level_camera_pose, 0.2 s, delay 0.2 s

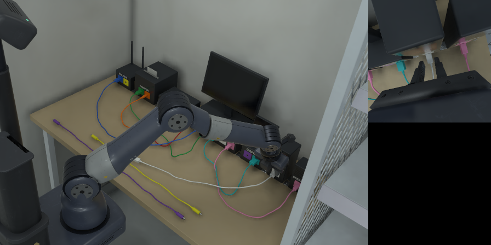R 404 1103 1170, 28 91 31, 74 0 -67, 27. Base. Camera 1969, 5 61 79, 100 -8 0
R601776542528591531574500433027 B500500500

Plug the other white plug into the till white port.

R579767538519591537588500453027
